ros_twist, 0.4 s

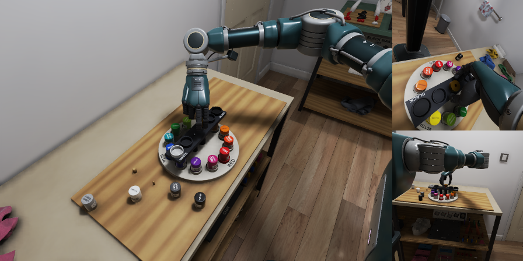R 529 -150 130, 0 1 -100, -56 83 1, 42, tips 15 18 124, 24 75 126, 6 75 125, -10 41 66, -22 39 60. Base. Camera 233 289 609, 42 -57 -71, -82 -58 -1

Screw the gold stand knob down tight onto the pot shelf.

twist: {linear: {x: -0.001, y: 0.002, z: 0.000}, angular: {x: 0.00, y: -0.01, z: 2.12}}
gripper: {position: 0.042}
thumb: {thumb_x: 0.000, thumb_y: 0.000, thumb_z: 0.000}
index: {index_x: 0.000, index_y: 0.000, index_z: 0.000}
middle: {middle_x: 0.000, middle_y: 0.000, middle_z: 0.000}
ring: {ring_x: 0.000, ring_y: 0.000, ring_z: 0.000}
little: {little_x: 0.000, little_y: 0.000, little_z: 0.000}
cmd_vel: {linear: {x: 0.000, y: 0.000}, angular: {z: 0.000}}
